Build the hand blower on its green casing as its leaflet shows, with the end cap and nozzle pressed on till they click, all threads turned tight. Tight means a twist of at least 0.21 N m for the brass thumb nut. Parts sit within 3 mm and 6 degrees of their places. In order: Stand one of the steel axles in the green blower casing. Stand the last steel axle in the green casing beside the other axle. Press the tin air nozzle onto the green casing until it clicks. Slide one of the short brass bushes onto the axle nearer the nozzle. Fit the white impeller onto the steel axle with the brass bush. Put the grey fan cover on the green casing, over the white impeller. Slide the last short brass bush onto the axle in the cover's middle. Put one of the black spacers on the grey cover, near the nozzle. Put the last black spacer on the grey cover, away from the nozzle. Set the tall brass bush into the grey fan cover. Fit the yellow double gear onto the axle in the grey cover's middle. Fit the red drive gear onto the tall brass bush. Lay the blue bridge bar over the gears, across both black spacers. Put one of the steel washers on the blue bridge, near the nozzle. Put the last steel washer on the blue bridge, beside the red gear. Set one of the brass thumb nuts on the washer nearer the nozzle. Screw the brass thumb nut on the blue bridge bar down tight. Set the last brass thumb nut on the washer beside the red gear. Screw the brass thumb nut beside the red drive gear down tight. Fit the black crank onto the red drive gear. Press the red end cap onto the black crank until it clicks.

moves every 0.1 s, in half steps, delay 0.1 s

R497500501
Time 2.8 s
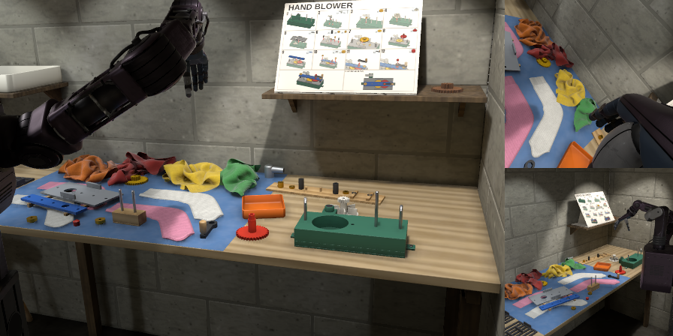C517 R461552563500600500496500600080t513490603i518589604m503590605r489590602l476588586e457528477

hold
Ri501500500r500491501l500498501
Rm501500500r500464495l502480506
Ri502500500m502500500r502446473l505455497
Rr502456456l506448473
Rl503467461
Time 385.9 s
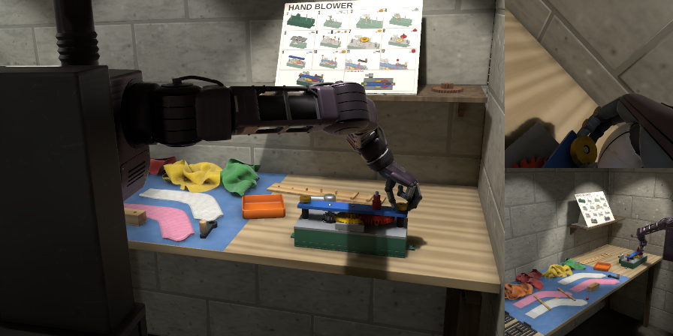C517 R587624543501600500598499481018t503524603i521554605m507557605r492534548l482534543e541552488

hold
Rt518528488i497486494m498483492r499501500
R497498497499500502500t509512497i498494498m498493497r500501500
R497498497499496502500t500499500i500501500m499501500r500499500
R497498497500492500500t500497500i500503500m499503500r500499500
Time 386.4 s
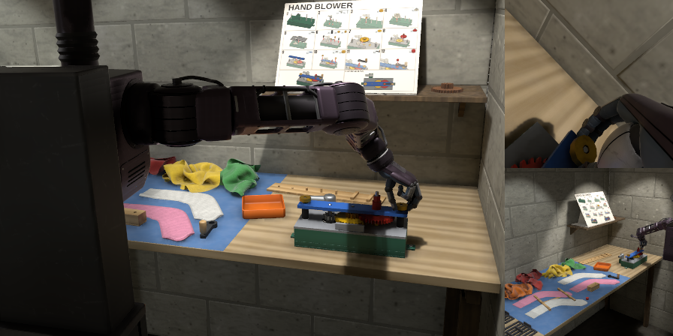C517 R587624542501600500598499480019t503524603i521554605m508557605r492535547l482535543e541553488

R497498497500492500500t500495500i500505500m500504500
R497498497502492501500t505488501i500511500m500510500r500500503l500500502
R498498499502492501500t507490501i499511500m499508500l500499503
R497498501500494500500t507494501i499506500m499504500r500500506l500499505
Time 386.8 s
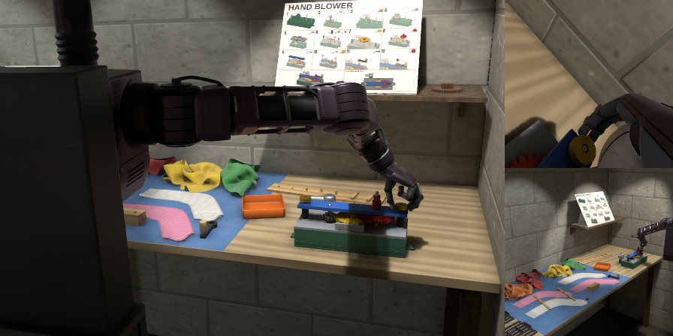C517 R587624542500600500599500486031t504518603i521561605m507562605r492534548l482535543e541552486

Rt505499501i499501500l500499504
Ri499498500m499499500
Rt502501500r500500502
R498496499t502499500i500501500m499501500l500500501
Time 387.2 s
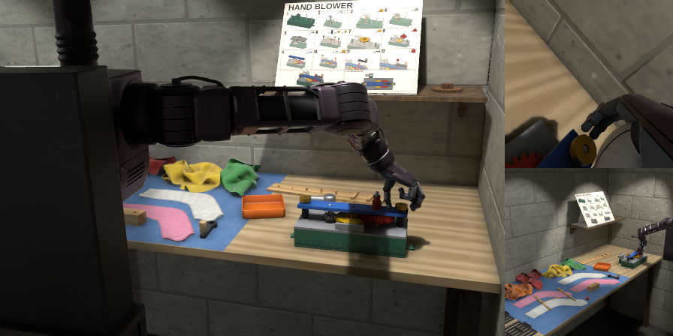C517 R587624542500600500599500488041t511512604i520566605m506566605r492534554l482533548e541552486

R498478499
R496452499r500500501l501499502e506478489
R484434503e507470488
R469426510500502500500e503470492
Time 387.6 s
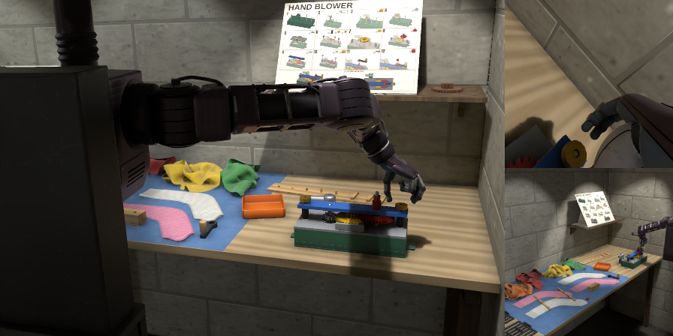C517 R587617542500600500599500488043t513512604i520567605m505567605r492534555l482533550e542550484

R446438521500506500500e499474504
R423462532499510502500e491474524
R410484538499510502500e483464547
R405496540500510500500e473452563
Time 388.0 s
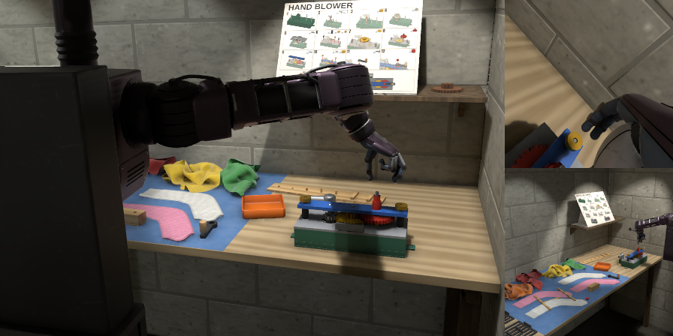C517 R574606548500600501599500483043t513511604i520567605m505567605r492534555l482532550e542544485

R404500538498512499500e466454564
R402504535498510499500e461462567
R402508537500508500500e457470567
R402508535499506502500e453476566
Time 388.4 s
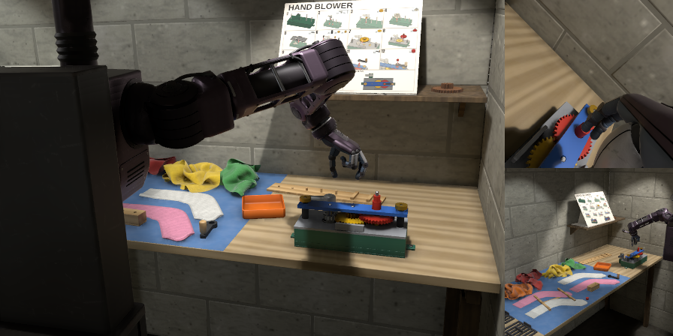C517 R553607556501600500597499476043t513511604i520567605m505567605r492534555l482532550e535534499

R402510535499504502500e450484563
R401510534e449490558
R401510534e446494557
R401512534e439496559
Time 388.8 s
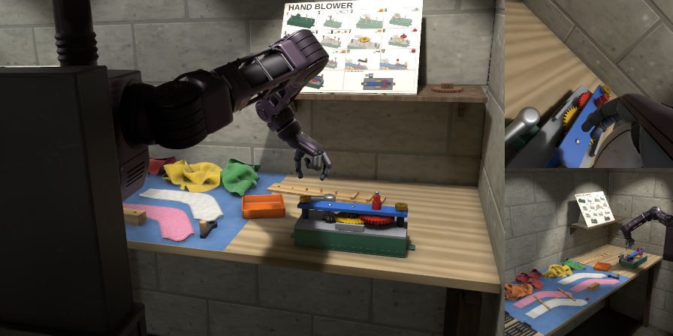C517 R532609564500600500596500473043t513511604i520567605m505567605r492534555l482532550e524530513

R399514532500496500500e438502554
R402516531500494500500e441508547
R402518531499492502500e439514544
R402520531499488502500e438518542
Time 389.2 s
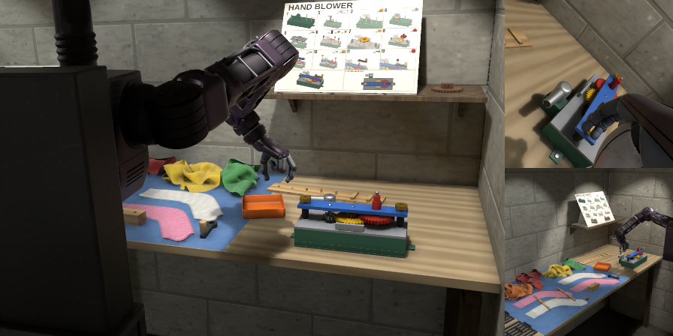C517 R511613572501600500597499476043t513511604i520567605m505567605r492534555l482532550e510530525

R403524527502484501500e438518537
R404530525502482501500e437522533
R406536524500476500500
R409544523500472500500
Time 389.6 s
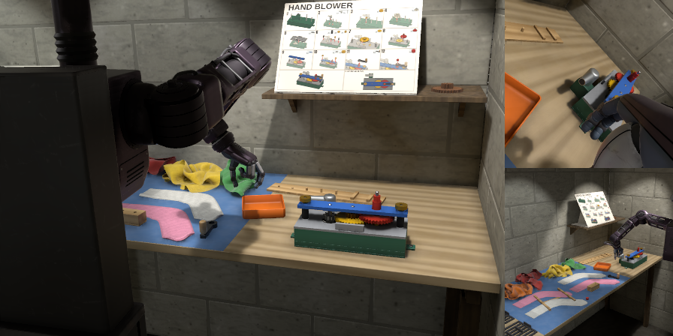C517 R490619578500600500599500489043t513511604i520567605m505567605r492534555l482532550e496535533

R415550518502470501500
R419554513502468501500
R432542512500476500500
R449522511500486500500
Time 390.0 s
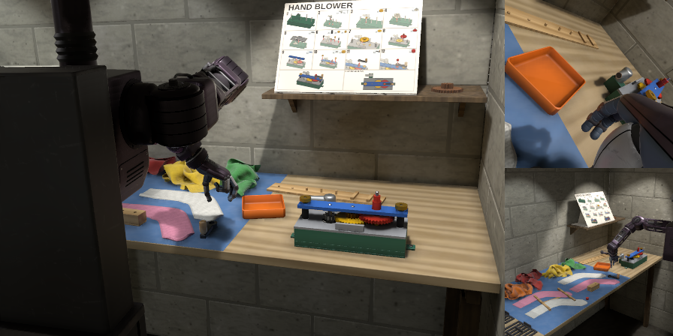C517 R472630582500600500599500511043t513511604i520567605m505567605r492534555l482532550e483544538

R468510506
hold
hold
hold
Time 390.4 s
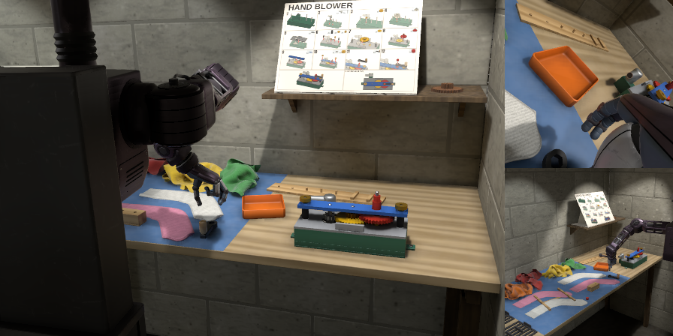C517 R467633584500600500599500515043t513511604i520567605m505567605r492534555l482532550e478548539

hold
hold
R498518499
R498536499e505546498
R498548499
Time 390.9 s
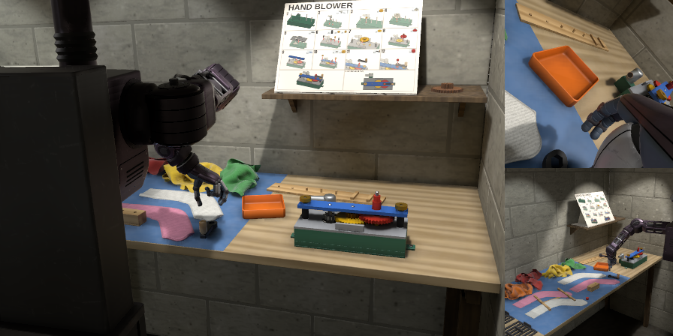C517 R467634584500600500599500515043t513511604i520567605m505567605r492534555l482532550e478549539

R500550500
R498544499e498548493
R498536499e506546489
R501528498e503534492
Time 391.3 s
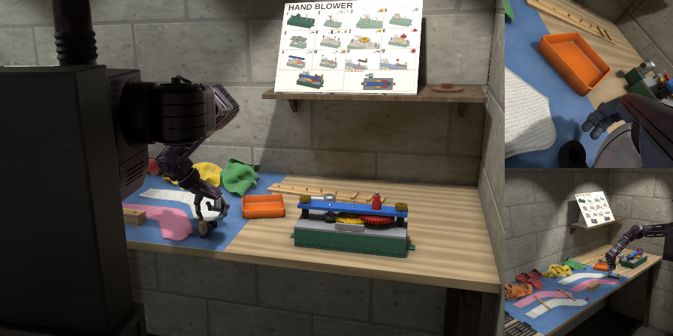C517 R466644584500600500599500515043t513511604i520567605m505567605r492534555l482532550e478561538

R499518497e499522496
R496508499e502510494
hold
hold
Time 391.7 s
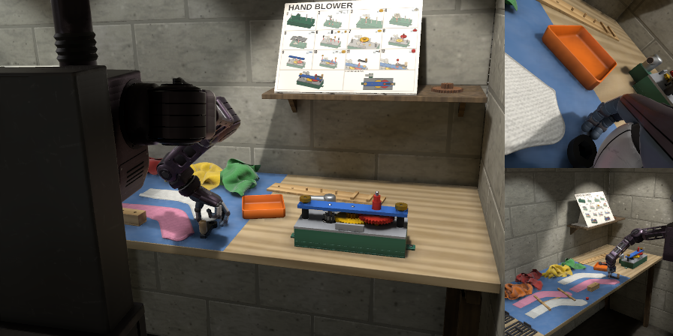C517 R467649584500600500599500515043t513511604i520567605m505567605r492534555l482532550e478566537

Rt500505500i500495500m500495500
hold
hold
Rt500505500i500496500m500496500
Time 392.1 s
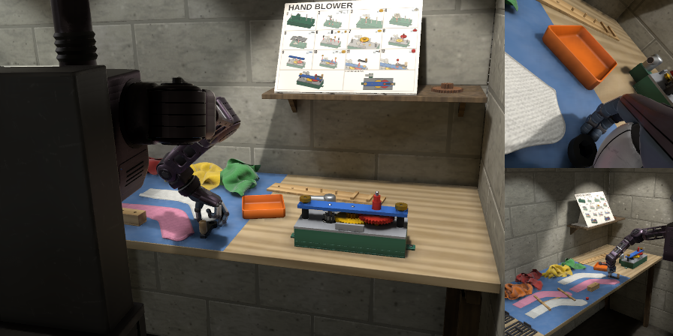C517 R466649584500600500599500515037t513514604i520563605m505563605r492534555l482532550e478566537

Ri500496500m500496500
Ri500496500m500496500
Rt500499500i500496500m500496500
Rt500499500i500496500m500496500
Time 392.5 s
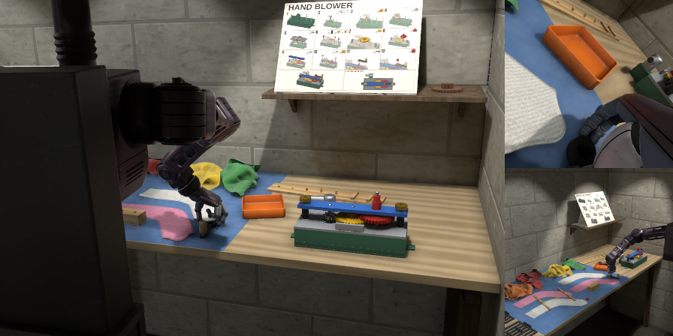C517 R466649584500600500599500515031t513515605i520559605m505559605r492534555l482532550e478566537

Ri500496500m500496500
Ri500496500m500496500
Ri500496500m500495500
Ri500496500m501500500
Ri500496500
Rt500504500i499500500m500499500
Rt501513498i499496498m500494498r500500499l500501499
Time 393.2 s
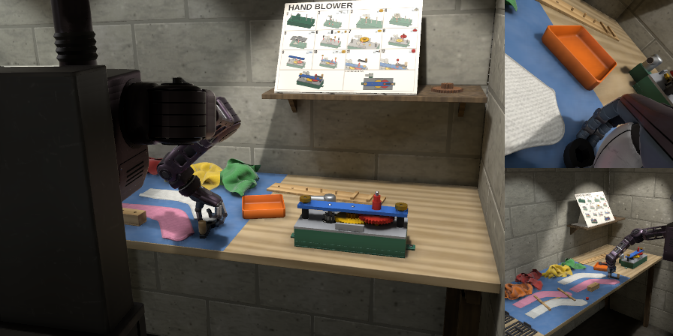C517 R467649584500600500599500515027t512513605i520552605m506555605r492534555l482532550e478566537

Rt502522495i498492497m499490496r500500497l500500498
Rt502526493i498489496m499488495
Rl501500498
Rt502525493i498488496r500500498l501500498
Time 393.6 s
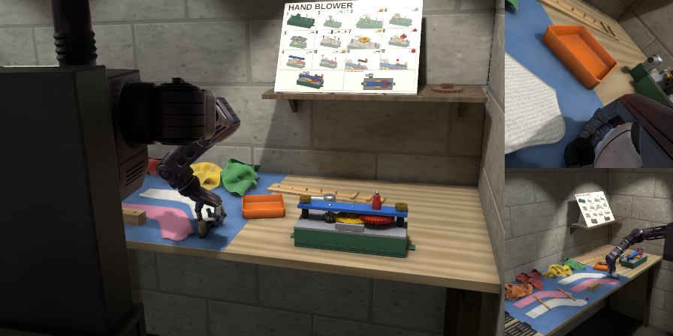C517 R466649584500600500599500515023t512516604i520552605m505553605r492534553l482532549e478566537

Rr500500498
Rr500500498l500500498
hold
Rr500500498l500500498
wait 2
R503488499500494500500r499501498l500501499
R508474501500488500500
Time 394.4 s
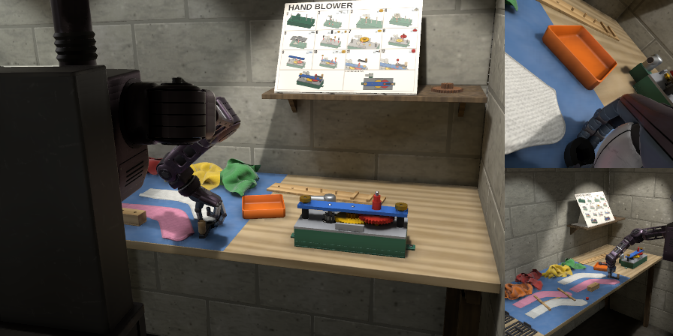C517 R467649584500600500599500515023t512516604i519552605m504553605r492534549l483533545e478566537

R526462509500480500500
R545458516500472500500
R564452523500466500500t502525493r500501499l500501499
R578446526500464500500e572444483
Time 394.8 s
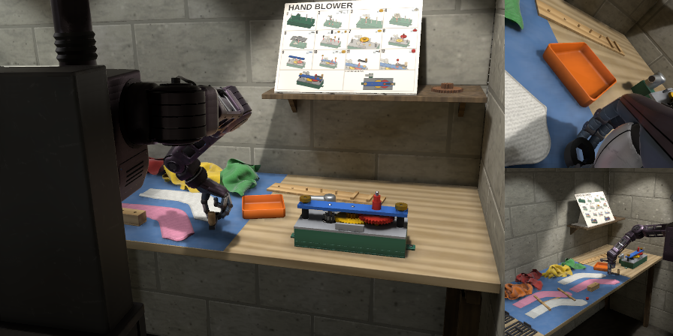C517 R471643585500600500596500527023t512517604i519552605m504553605r491535548l482534544e486559537

R586444522500464500500e571444479
R589444519500466500500e583458464
R590446515500466500500e592480452
R591450512500466500500e587490446
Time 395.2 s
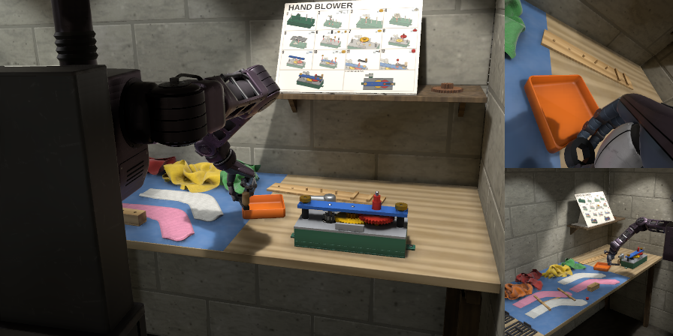C517 R491630591500600500584500554023t512517604i519552605m504553605r492535547l482535543e503548532

R593450508500466500500t501517496i499490497m501492497r500501499e575480446
R591454501502466501500t501519495i499489496m501491496e569484444
R593456491502464501500t502522494i499488496m500490496r500501500e571488432
R593460483501464498500t503524493i498487495m499488495
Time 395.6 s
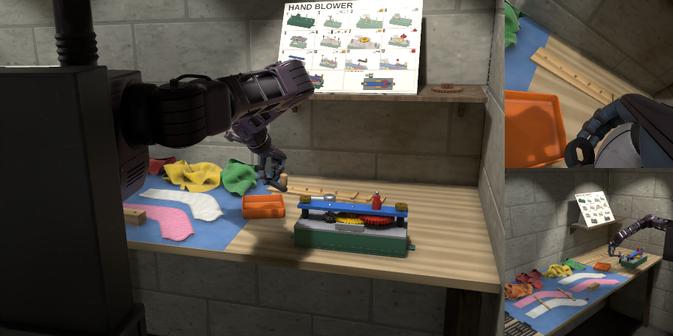C517 R512620593500600500567500574023t511517604i520552605m505553605r492536547l482535543e520545519

R594462474501462498500
R589466464500464500500
R582470455500466500500t504524493m500493497
R572476447500468500500
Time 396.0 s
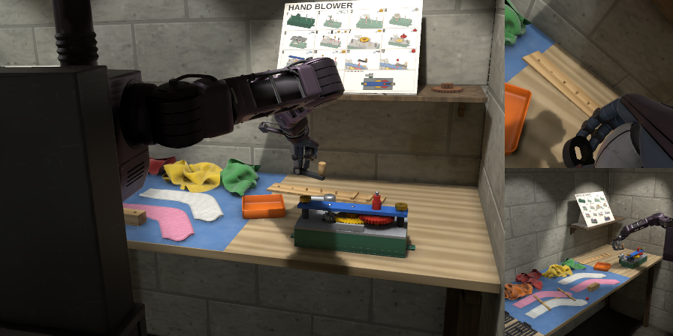C517 R532612588500600500544500590020t510518604i521552605m504550604r492536547l482535543e533543504

R565482443500472500500
R560488439501474498500e528500434
R557490431501474498500t505523494i497486495
R554492426498474499500
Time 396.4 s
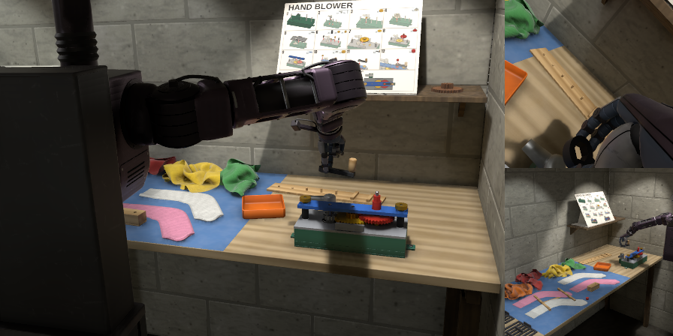C517 R548608576500600501524499597020t510518604i521552605m504550604r492536547l482535543e540542489

R556496420498474499500
R560500417500474500500
R561506420500476500500t504523493i496485494
R560510428498478499500
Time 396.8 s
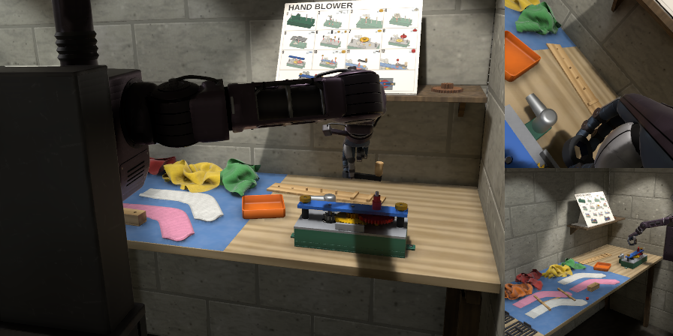C517 R561607559500600501505499600020t512518604i521553605m504550604r492536547l482535543e544546473

R552514449498482499500
R538516471501486498500
R519512490501492498500
R503504497
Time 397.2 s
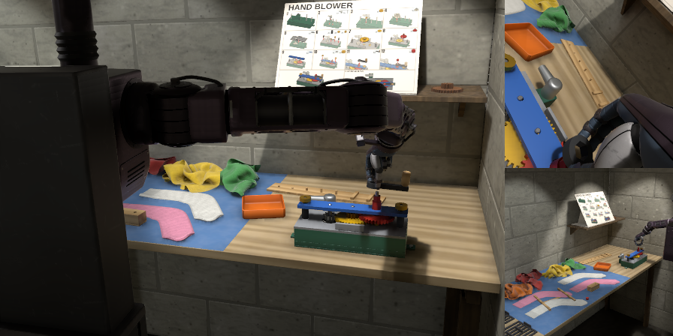C517 R572610547500600501492499600021t512518604i519553605m504550604r492536547l482535543e545549468

hold
hold
R501498503500510489500
R502498507500516481500
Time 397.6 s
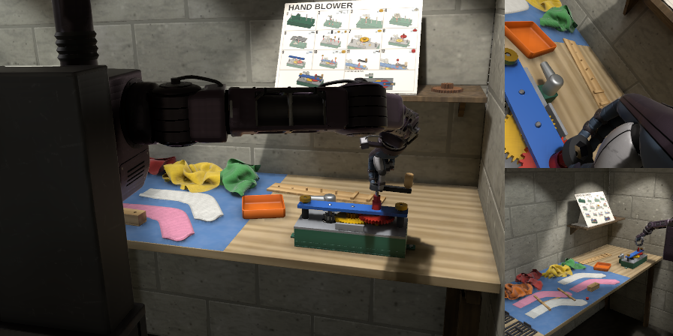C517 R573611547501600500491500600021t512518604i519553605m504550604r492536547l482535543e545549469

hold
R497498501501504496500
Rt502523493m501494497
hold
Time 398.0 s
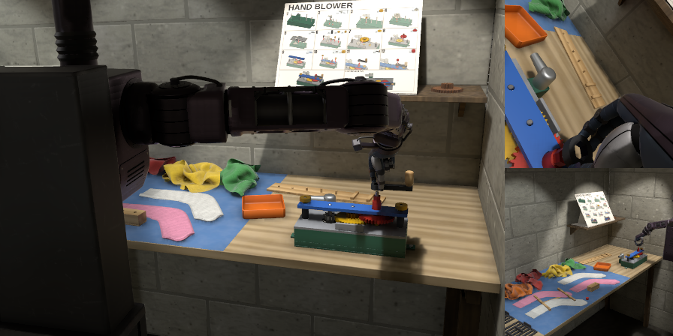C517 R574611548508600501498499600021t512518604i519553605m504550604r492536547l482535543e545549467

R496500499
R496508501t502520495i499485495m500495498
R497518501t501516496i499487495m500497499
R497518501
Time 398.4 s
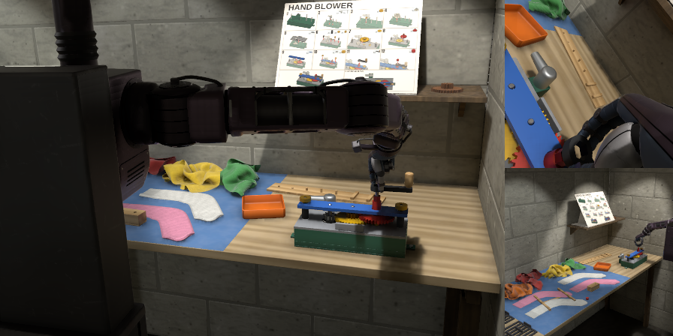C517 R574613548508600501498499600021t512518604i521553606m505550605r492536547l482535543e545549467

R496516501t502516496
R496514499t503516496
R498510499
R498508499t504519495i497487495m500496498
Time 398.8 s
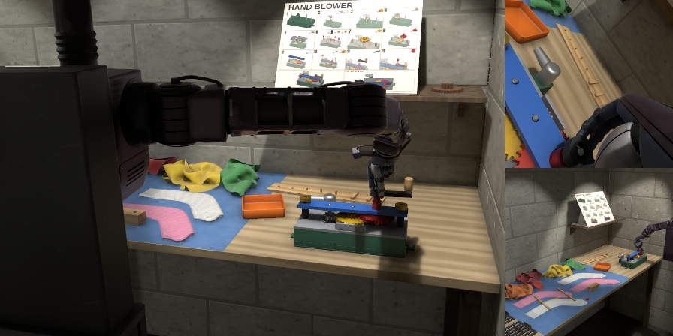C517 R574616548508600501498499600021t511518604i521552605m505550605r492536547l482535543e545550468

R498508499498498499500t505521494i497486495m500495498
R499506497t505524493i497485494m500494498
hold
hold
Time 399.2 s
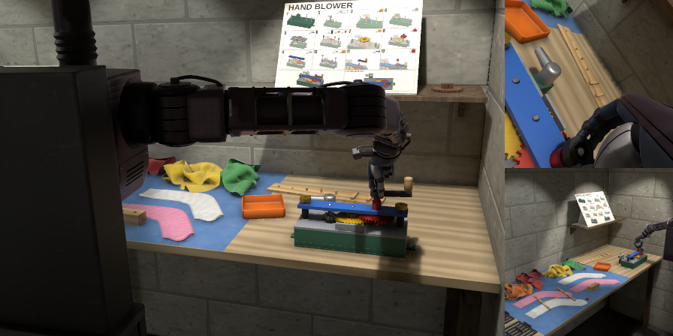C517 R574616548509600501498499600021t511518604i521552605m505550604r492536547l482535543e545550469

R499504497
R501502498
R500502500500494500500
R497502501500490500500
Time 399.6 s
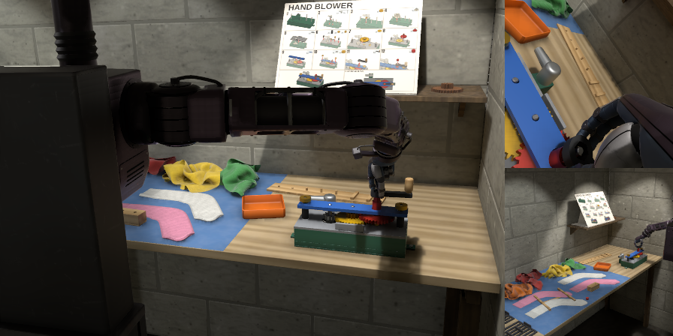C517 R574616548509600501497499600021t512518604i521552605m505550605r492536547l482535543e545550469

R497498501500504500500
R496496501500518500500
R494496500e501490496
R494498498501498498500
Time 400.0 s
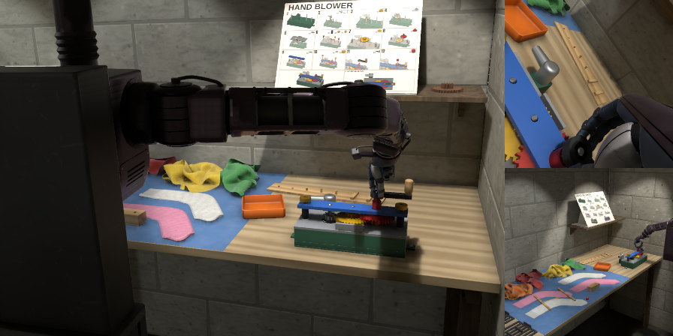C517 R574616548508600501501499600021t512518604i521552605m505550605r492536547l482535543e545550469

R494498498501486498500
R495500496500482500500
R497498497500498500500t505524493i496484494
R499498497500516500500
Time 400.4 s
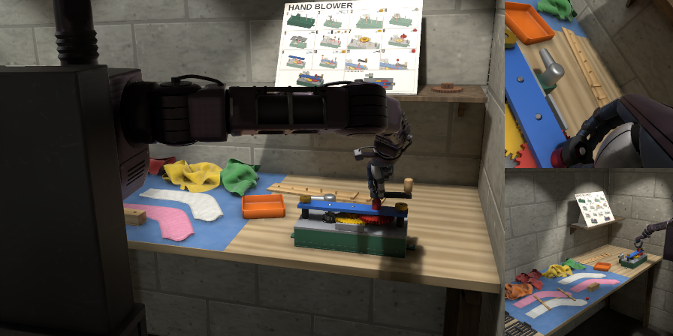C517 R574616548509600502493499600021t512518604i521552605m505550605r492536547l482535543e545550469

R501498498500516500500
hold
R497500501498496499500
R495502502500492500500
